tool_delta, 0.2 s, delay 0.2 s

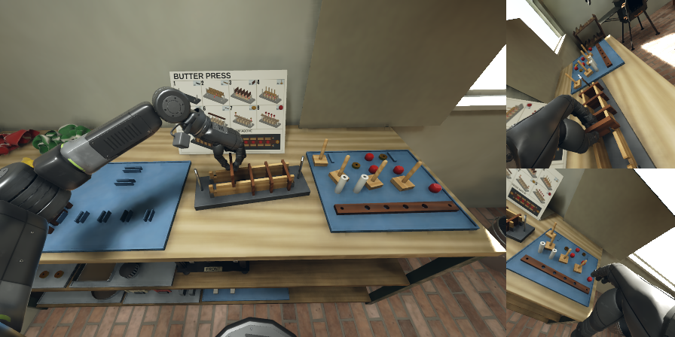R 462 239 172, 0 100 0, 10 0 100, 96, tips 15 -12 123, 21 106 124, 4 106 125, -13 107 122, -28 104 102. L -67 379 384, 3 100 0, -98 3 -21, 3, tips 15 -36 124, 24 -53 126, 7 -55 125, -10 -43 56, -22 -42 51. Base. Head 6 37. Camera 498, -1 72 70, 100 2 0

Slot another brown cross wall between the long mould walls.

R500500500500500500500 L500500508501500499497t502485495i498508497m499506496r500500500l501500500 B500500500
